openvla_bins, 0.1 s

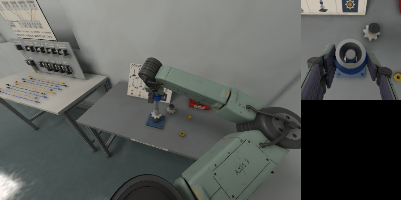R 41 -27 586, 16 31 94, 95 19 -23, 49. Base. Camera 604, 0 -76 -65

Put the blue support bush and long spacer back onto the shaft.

128 138 136 128 128 128 87 128 128 128
